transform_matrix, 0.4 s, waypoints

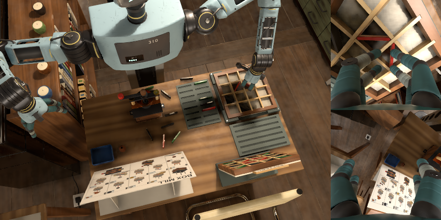R 285 -394 353, 0 0 -100, -50 87 0, 112, tips 19 -66 131, 19 66 131, -19 66 131, -19 -66 131. L 199 474 45, 0 0 -100, -72 69 0, 15, tips 19 16 130, 19 -16 130, -19 -16 131, -19 16 131. Base. Camera 686 -37 1232, -35 6 -93, 23 97 -2
right matrix: -0.868 -0.497 0.000 0.285 -0.497 0.868 0.000 -0.394 0.000 0.000 -1.000 0.353; gripper: 0.112; thumb: 0.019 -0.066 0.131; index: 0.019 0.066 0.131; middle: -0.019 0.066 0.131; ring: -0.019 -0.066 0.131
left matrix: -0.690 -0.724 0.005 0.199 -0.724 0.690 -0.002 0.474 -0.002 -0.005 -1.000 0.045; gripper: 0.015; thumb: 0.019 0.016 0.130; index: 0.019 -0.016 0.130; middle: -0.019 -0.016 0.131; ring: -0.019 0.016 0.131
base: 0.000 0.000 0.000

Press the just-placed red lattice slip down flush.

right matrix: -0.868 -0.497 0.000 0.285 -0.497 0.868 0.000 -0.393 0.000 0.000 -1.000 0.353
left matrix: -0.690 -0.724 0.006 0.200 -0.724 0.690 -0.001 0.472 -0.003 -0.005 -1.000 0.034; gripper: 0.016; thumb: 0.019 0.016 0.131; index: 0.019 -0.016 0.131; middle: -0.019 -0.017 0.131
